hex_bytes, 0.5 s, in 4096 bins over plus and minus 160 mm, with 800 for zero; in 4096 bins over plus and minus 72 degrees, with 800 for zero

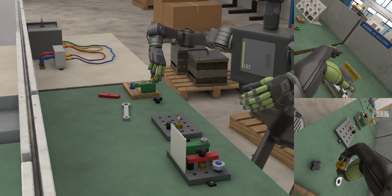R 30 581 1950, -30 95 -4, 37 8 -93, 21, tips 15 28 124, 24 64 125, 6 63 125, -10 43 55, -22 42 50. L 303 445 1326, -91 32 25, 26 1 96, 96, tips 15 12 123, 21 -106 124, 4 -106 125, -13 -107 122, -28 -104 102. Base. Camera 710, 0 33 94, 100 1 0

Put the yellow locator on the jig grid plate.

8A0ED58DE756955673EFB8008008008008008008008008008008008008008008007FD7F9803800800800000800800800800800800800800800800800800800800800800800800
